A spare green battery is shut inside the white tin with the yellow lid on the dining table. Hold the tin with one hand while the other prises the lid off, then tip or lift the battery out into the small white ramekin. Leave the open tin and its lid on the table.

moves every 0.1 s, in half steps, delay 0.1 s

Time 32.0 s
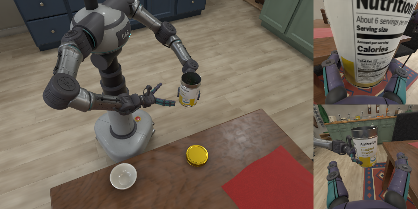C550 R505656398590512542542500409083t500443593i508556593m492556593e426616362 L527671409487507401401500513070t500540596i508458597m492459597e504649495

R565514531
R567510532 Lt500454487i500539494
R558506528
R546504524
R532502517
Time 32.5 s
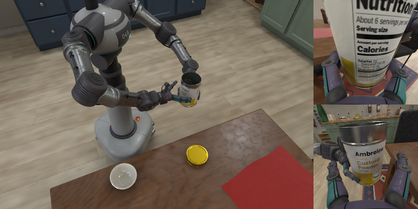C550 R521659405590512542543499410083t500443592i508556593m492556593e445618367 L527671409487507401401500513070t500540596i508458597m492459597e504649495

R520500510
R509498504
hold
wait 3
Rt500508504i500491504m500491504
Rt500512504i500488504m500488504
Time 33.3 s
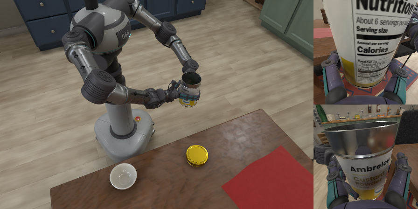C550 R526659408590512542542499409083t500443593i508556593m492556593e450618370 L527671409487507401401500513070t500540596i508458597m492459597e504649495

Rt500511503i500489503m500489503
Ri500493501m500493501
Rt500503500i500495500m500495500
Rt500502500i500496500m500495500
Rt500502500i500496500m500496500
Rt500499500i500495500m500495500
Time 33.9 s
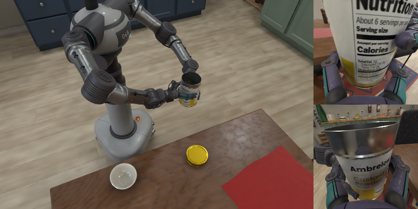C550 R526659408590512542542499409075t500455596i508542597m492542597e450618370 L527671409487507401401500513070t500540596i508458597m492459597e504649495

Rt500509502i500493501m500493501
Rt500529501i500479501m500479501
Rt500547493i500466497m500466497
Rt500549489i500462495m500462495
Rt500548488i500460493m500460493
Rt500548487
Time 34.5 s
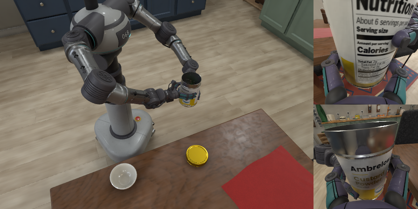C550 R526659408590512542542499409070t500458597i508540597m492540597e450618370 L527671409487507401401500513070t500540596i508458597m492459597e504649495

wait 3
Lt500464495i500530499m500534498
Lt500487501i500510501m500512501
Lt500501500i500499500m500499500
hold
Lt500501500
Li500500501m500500501
Lt500502500i500498501m500498501
Lt500508499i500495500m500494500
Lt500509500i500496500m500495500
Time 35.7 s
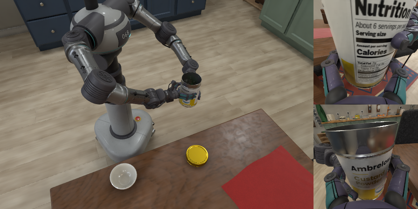C550 R526659408590512542542499409070t500458596i508540597m492540597e450618370 L527671409487507401401500513077t500543596i508455597m492455597e505649495

Lt500506500m500497500
hold
Lt500499500
L499500502
L500500511
L502498524
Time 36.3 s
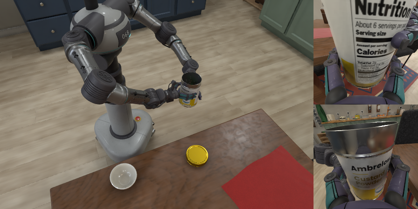C550 R526659408590512542542499409070t500458596i508540597m492540597e450618370 L527671409487507401401500513083t500550596i508451597m492450597e505649495

R496498499 L504498540
R494498493500504500500 L506498552504500500500
R487498484503512499500 L508494563509500499500
R478498474504518500500 L510492570513502499500
R466498461509526499500 L510490568515502499500
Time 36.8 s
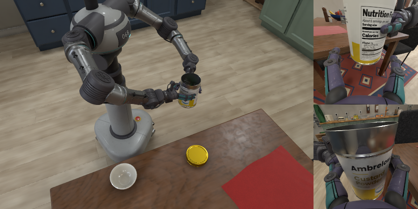C550 R525659406592512538539500408070t500458596i508540597m492540597e448618369 L528671420487511401401500513083t500550596i508451597m492450597e507647507

R457494449514534497500 L509490561516500498500
R450492440519542494500 L506490552516500498500
R445490436524546494500 L505492538513500499500
R444488434530548494500 L503494520
R446486434534546496500
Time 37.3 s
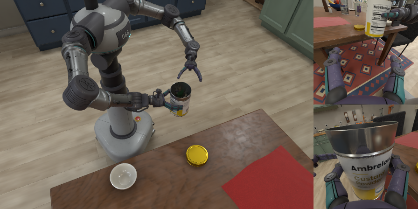C550 R513658391600505508507514401070t500458596i508540597m492540597e436620364 L531669435487524404401500514083t500550596i508451597m492450597e510638521

R448488435538544495500 L499500502
R449488438541542494500
R451492438542538497500
R454496442544536497500
R455498444548534497500
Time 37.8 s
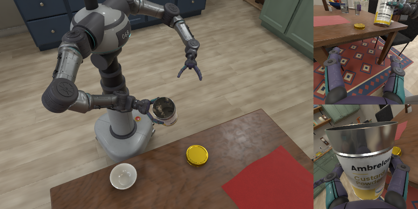C550 R499656373595507470470547417070t500458596i508540597m492540597e420620362 L531668436487525404401500514083t500550596i508451597m492450597e510638522

R457500445550530498500
R457504445552526498500
R455510444552524498500
R456514442553520497500
R456516442553516495500
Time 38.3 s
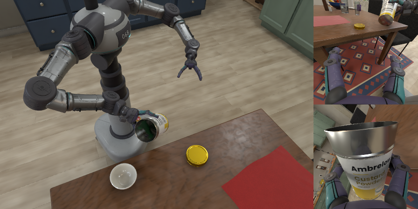C550 R487657358584524452453578458070t500459596i508540597m492540597e404620365 L531668436487525404401500514083t500550596i508451597m492450597e510638522

R460518448549512495500e457500518
R465520457541510494500 Le498504499
R470518465532506495500
R478512474525504497500
R488506487513502499500
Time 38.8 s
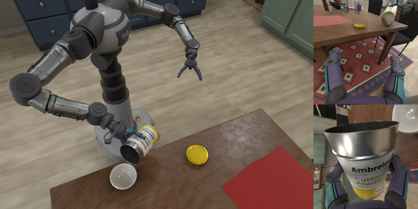C550 R477663345581540456455589498070t500459596i508540597m492540597e393621369 L531669436487525404401500514083t500550596i508451597m492450597e509638522

hold
R500498500
hold
R500498500503500499500
R498498499508500497500
R497496497514500492500
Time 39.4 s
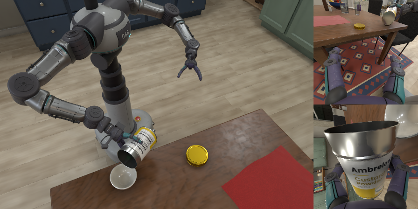C550 R476664343581542458456590504070t500459596i508540597m492540597e392621370 L531668436487525404401500514083t500550596i508451597m492450597e509638522

R496494494519500488500
R495492492527500485500
R494492489530500484500
R492492488532500482500
R492490488531500482500
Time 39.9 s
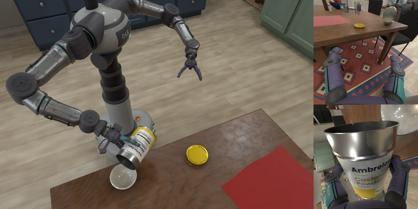C550 R475663341585540467465591522070t500459596i508540597m492540597e390622371 L531668436487525404401500514083t500550596i508451597m492450597e509638522

R492490488528500483500
R494492489525500486500
R494492489524500488500
R494492489521500489500
R493492491517500489500
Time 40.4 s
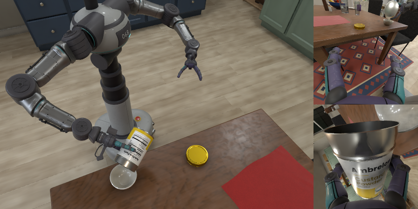C550 R473661338591535476478587545070t500459596i508540597m492540597e389624372 L531668436487525404401500514083t500550596i508451597m492450597e509638522

R494494493514502490500
R496494494514500490500
R497494492514500490500
R497494492514500492500
R496496494513500494500
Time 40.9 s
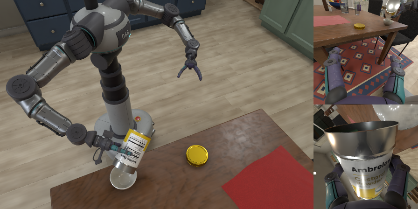C550 R472659336593530481486581557070t500459596i508540597m492540597e389625373 L531668436487525404401500514083t500550596i508451597m492450597e509638522

R494496493513500494500
R494496493514500492500
R496496494512500492500
R496496494512500492500e502510501
R496496494511500494500
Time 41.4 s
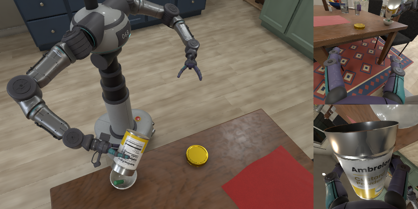C550 R471659334595526484491574567070t500459596i508540597m492540597e389626372 L531668436487525404401500514083t500550596i508451597m492450597e509638522

R497498497508500495500
R499498497506500496500
hold
hold
hold
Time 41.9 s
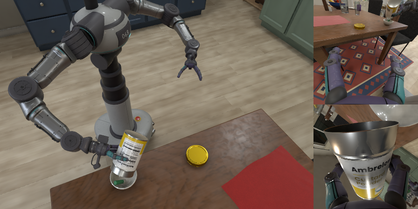C550 R470658333596523486494570571070t500459596i508540597m492540597e389627372 L531668436487525404401500514083t500550596i508451597m492450597e509638522

hold
Rt500546487i500458492m500459492
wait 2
R500496504
R503494508
R506494513
R508494514
R511492515495500502500
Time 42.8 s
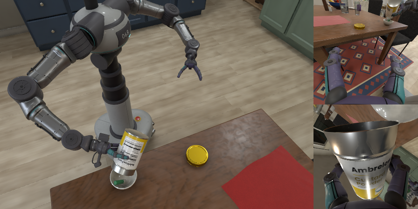C550 R471658334596523486494570571070t500459596i508540597m492540597e389627373 L531668436487525404401500514083t500550596i508451597m492450597e509638522

R515490512489500506500
R521490506479500511500
R524490498468500516500
R527492491458502520500
R530492488452502525500
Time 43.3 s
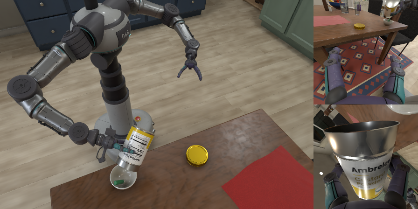C550 R475656336594528482488579560070t500459596i508540597m492540597e390624371 L531668436487525404401500514083t500550596i508451597m492450597e509638522

R534492485450502526500
R535492486448500525500
R536496484448500525500
R536500484448500523500
R537500482448498523500
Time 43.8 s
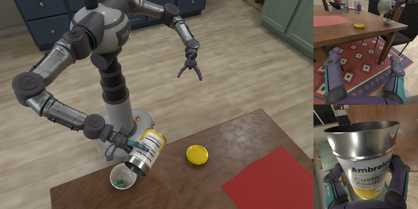C550 R484655332586537465468593518070t500459596i508540597m492540597e399618366 L531668436487525404401500514083t500550596i508451597m492450597e509638522

R539498483448498525500
R537500482448500525500
R537500482448500525500
R536502484450498526500
R534506483450498526500
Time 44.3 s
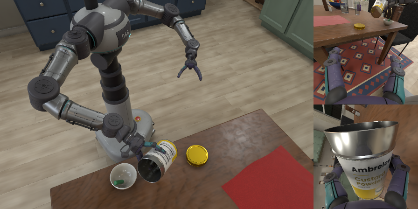C550 R495655327578535448447581474070t500459596i508540597m492540597e411619363 L531668436487525404401500514083t500550596i508451597m492450597e509638522

R532510484448498525500
R528514487450498526500
R526516488450498526500
R525520490450498526500
R523522490452498525500
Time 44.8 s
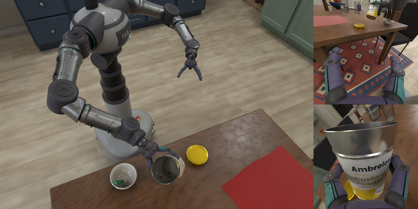C550 R503659322572525435432545442070t500459596i508540597m492540597e424622363 L531668436487525404401500514083t500550596i508451597m492450597e509638522

R521522491457498524500
R515522493464498521500
R510524495473498515500
R505524498481498510500
R502522501489500506500
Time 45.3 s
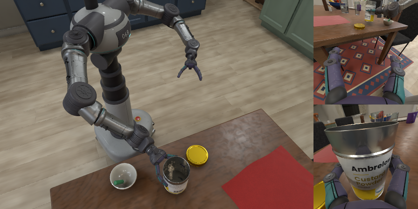C550 R508665320569514429428507431070t500459596i508540597m492540597e435627365 L531669436487525404401500514083t500550596i508451597m492450597e509638522

R500518500494500504500
R498514499
R499506502498500499500
R499500502
hold
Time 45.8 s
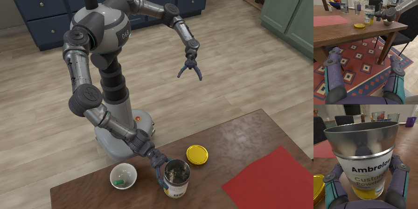C550 R508670320569512429428500430070t500459596i508540597m492540597e438630366 L531668436487525404401500514083t500550596i508451597m492450597e509638522

hold
R500500500t500526500i500478500m500478500
Rt500501500i500500501m500500501
Rt500499500i500501500m500501500
hold
Rt500500501i500500501m500501500
Rt500499500i500501500
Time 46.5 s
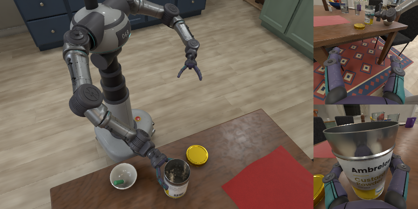C550 R508670320569512429428500430075t500456596i508543597m492543597e438630366 L531668436487525404401500514083t500550596i508451597m492450597e509638522

Rt500496500i500504500m500504500
Rt500492499i500506500m500506500
Rt500494500
Rt500497500
hold
Rt500501501
R494498504
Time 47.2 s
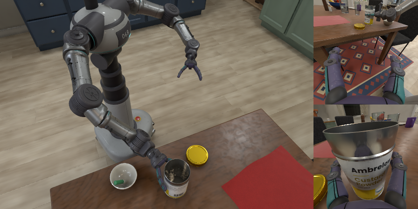C550 R508670320569512429428501430083t500449595i508549597m492549597e438630366 L531668436487525404401500514083t500550596i508451597m492450597e509638522

R486498514499500502500
R478494524t500501500
R468488533501500503500
R461480541506500507500
R455470545513500511500
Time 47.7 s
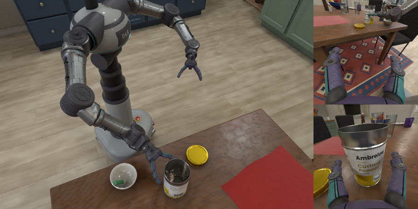C550 R503668325569514429428500430083t500450596i508549597m492549597e432628364 L531668436487525404401500514083t500550596i508451597m492450597e509638522

R452462546518500515500
R455454545520500520500
R464454540520500520500
R473462531517500517500
R484476520513500511500
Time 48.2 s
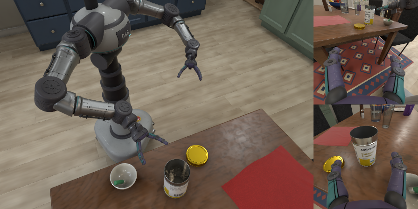C550 R491658337564536432428500431083t500450596i508549597m492549597e415619363 L531668436487525404401500514083t500550596i508451597m492450597e509638522

hold
R499498502
R500500500
hold
hold
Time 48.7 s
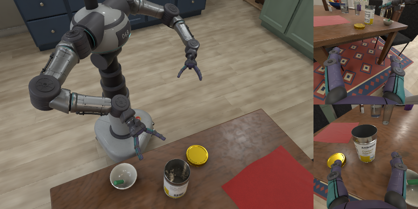C550 R490656338563541434428500431083t500450596i508549597m492549597e411618363 L531668436487525404401500514083t500550596i508451597m492450597e509638522

hold
hold
hold
hold
hold
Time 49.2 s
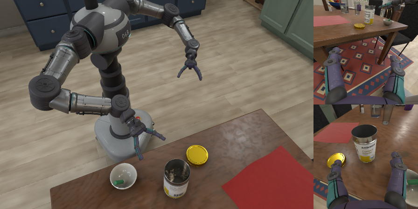C550 R490656338563541434428500431083t500450596i508549597m492549597e411618363 L531668436487525404401500514083t500550596i508451597m492450597e509638522

done
